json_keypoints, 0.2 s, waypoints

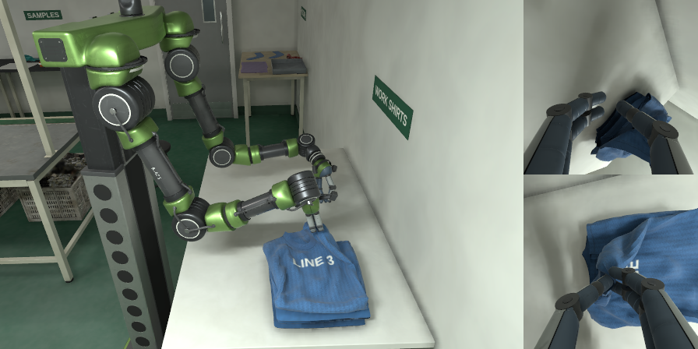R 578 -102 196, 23 17 -96, 17 -98 -14, 0, tips 0 -5 145, 12 6 147, -12 5 148. L 610 184 117, 20 -50 -84, 64 -59 50, 15, tips 0 16 145, 12 -15 147, -12 -16 147. Base. Camera 571 -1082 927, -14 86 -49, 99 15 -3
{"right": {"points": [550.2, -122.9, 310.9, 576.1, -92.2, 197.4, 579.4, -111.7, 194.7], "thumb": [0.0, -4.5, 145.4], "index": [11.5, 5.8, 146.9], "middle": [-11.5, 5.2, 147.9]}, "left": {"points": [586.7, 243.7, 218.5, 621.2, 173.3, 126.0, 599.0, 193.7, 108.8], "thumb": [0.0, 16.4, 145.5], "index": [11.5, -14.9, 146.7], "middle": [-11.5, -15.9, 146.5]}, "base": [0.0, 0.0, 0.000]}

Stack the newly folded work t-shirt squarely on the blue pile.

{"right": {"points": [566.5, -94.3, 311.6, 592.5, -70.4, 196.5, 595.9, -90.1, 194.9], "thumb": [0.0, 27.0, 122.9], "index": [11.5, -20.3, 131.8], "middle": [-11.5, -22.9, 131.4]}, "left": {"points": [586.6, 243.7, 218.6, 621.3, 173.2, 126.3, 598.7, 193.9, 108.6], "thumb": [0.0, 16.7, 145.6], "index": [11.5, -15.7, 146.7], "middle": [-11.5, -15.5, 146.7]}, "base": [0.0, -0.1, 0.000]}
